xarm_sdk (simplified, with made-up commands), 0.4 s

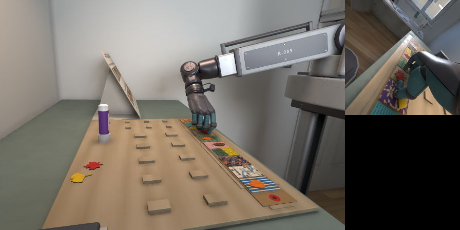R 485 -95 873, 0 9 -100, 8 99 9, 15, tips 17 23 104, 17 73 106, 7 34 79, -8 30 72, -18 31 63. Base. Camera 830 454 1100, -37 -89 -26, -93 37 5
arm.set_servo_cartesian([484.9, -95.0, 872.8, 174.6, -0.2, 175.1])
arm.set_gripper_position(141)
arm.move_thumb(16.6, 22.8, 104.5)
arm.move_index(17.1, 72.6, 105.7)
arm.move_middle(6.8, 33.9, 78.7)
arm.move_ring(-8.0, 30.1, 71.5)
arm.move_little(-17.7, 30.9, 63.1)
base.move(0.0, 0.0, 0.0)

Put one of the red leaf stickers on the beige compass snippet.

arm.set_servo_cartesian([489.6, -97.6, 873.3, 173.7, 0.0, 162.1])
arm.set_gripper_position(140)
arm.move_thumb(16.8, 22.6, 104.5)
arm.move_index(16.4, 72.0, 105.6)
arm.move_middle(6.8, 33.9, 78.9)
arm.move_ring(-8.0, 30.2, 71.2)
arm.move_little(-17.6, 30.9, 63.4)
base.move(0.0, -0.1, 0.0)
